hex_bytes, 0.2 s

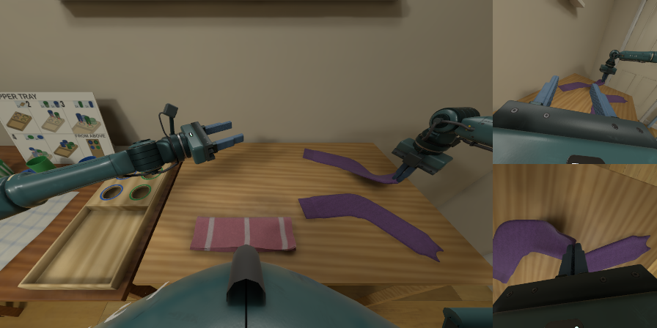R 507 405 368, 0 100 0, 46 0 -89, 3. L -36 236 378, 88 0 48, 48 2 -88, 60. Base. Head 0 43. Camera 596, 0 68 73, 100 0 0

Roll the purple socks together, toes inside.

6638AD6668088096F3F6B80080080080080080073C800800800800800
